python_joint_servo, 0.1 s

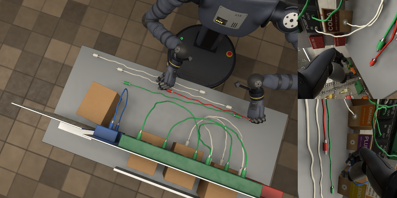R joints 8 29 -38 136 -19 -89 -8, 452 -206 93, 39 -62 -68, 84 54 0, 14, tips 15 26 125, 15 67 125, 6 43 74, -10 40 66, -21 39 59. L joints 53 60 -77 134 8 -104 40, 453 330 120, 11 73 -67, -99 15 0, 14, tips 15 -26 124, 15 -68 125, 6 -43 74, -10 -41 66, -21 -39 60. Torso joints 607. Base. Camera 733 -136 1345, -15 -7 -99, -34 94 -2
right.servo_j([0.144, 0.502, -0.655, 2.366, -0.327, -1.562, -0.136])
right.gripper.move(0.014)
right.move_thumb(0.015, 0.026, 0.125)
right.move_index(0.015, 0.067, 0.125)
right.move_middle(0.006, 0.043, 0.074)
right.move_ring(-0.010, 0.040, 0.066)
right.move_little(-0.021, 0.039, 0.059)
left.servo_j([0.921, 1.051, -1.343, 2.335, 0.134, -1.812, 0.698])
left.gripper.move(0.014)
left.move_thumb(0.015, -0.026, 0.124)
left.move_index(0.015, -0.068, 0.125)
left.move_middle(0.006, -0.043, 0.074)
left.move_ring(-0.010, -0.041, 0.066)
left.move_little(-0.021, -0.039, 0.060)
torso.move(0.607)
base.move(0.000, 0.000, 0.000)

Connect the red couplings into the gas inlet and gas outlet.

right.servo_j([0.172, 0.355, -0.729, 2.271, -0.524, -1.686, -0.079])
right.move_index(0.016, 0.067, 0.125)
right.move_ring(-0.010, 0.041, 0.065)
left.servo_j([0.885, 1.039, -1.358, 2.298, 0.098, -1.815, 0.734])
left.gripper.move(0.015)
left.move_middle(0.006, -0.044, 0.073)
left.move_ring(-0.010, -0.040, 0.066)
